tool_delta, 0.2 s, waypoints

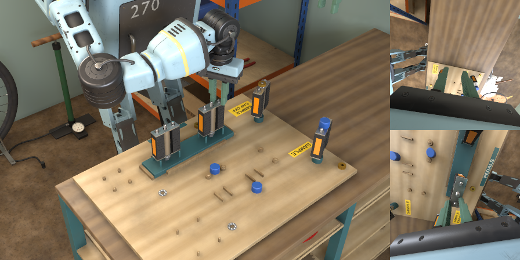R 60 777 1071, 0 100 0, -91 0 41, 19. L 347 585 1219, 0 100 0, 62 0 -78, 32. Base. Camera 1762, 0 64 77, 100 0 0

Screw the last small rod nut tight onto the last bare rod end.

R500500500500500500505 L500500500 B500500500
